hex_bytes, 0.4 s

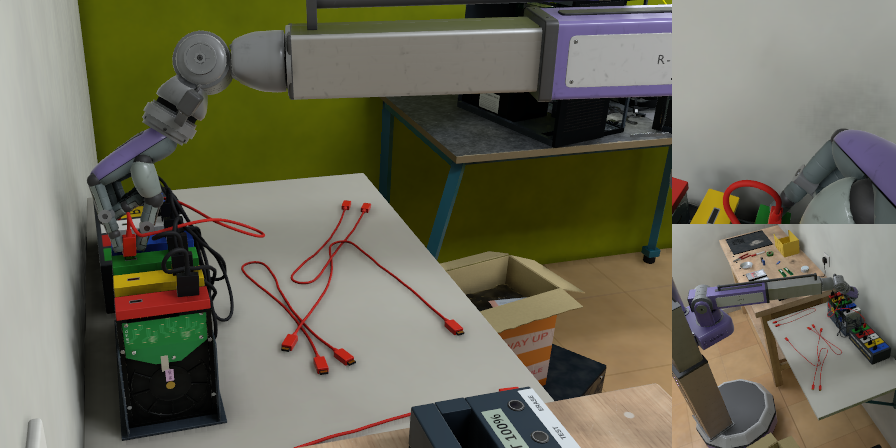R -239 417 819, 11 93 -36, -99 7 -12, 0, tips 11 36 122, 18 59 122, 7 33 70, -8 29 64, -17 31 56. Base. Camera 604, 1 43 90, 100 -2 0

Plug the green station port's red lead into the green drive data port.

80B7FE7F0800800800FFF7E47678587EA88683C800800800800800800800800800800800800
